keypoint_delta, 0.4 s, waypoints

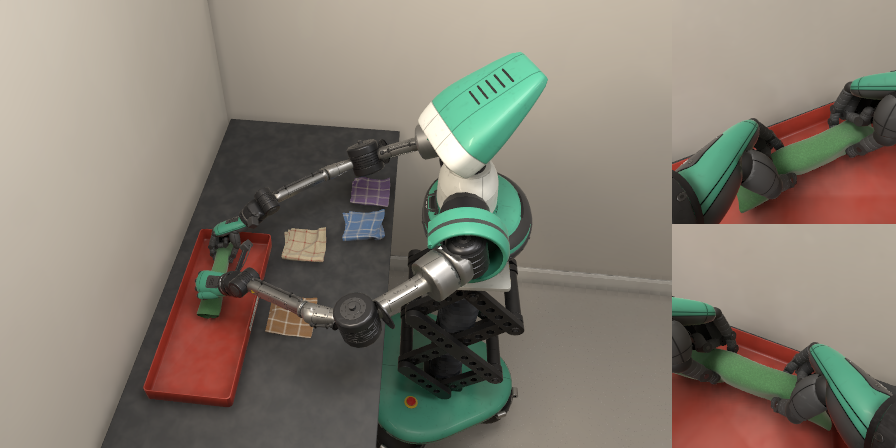R -335 1328 1088, -18 90 -39, -98 -14 12, 18, tips 13 24 125, 14 69 125, 6 45 62, -10 43 56, -22 42 51. L -345 1328 987, -7 91 42, 98 14 -12, 17, tips 13 -25 125, 15 -68 125, 6 -45 63, -10 -43 56, -22 -42 51. Base. Camera 2229, 0 74 68, 100 0 0

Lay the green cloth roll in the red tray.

R521516499517497498546508494t506539485i507464484m500500501r500500500l500500500 L522516497517497497545508494t505466488i506531488m500500500r500500500l501500501 B500500500
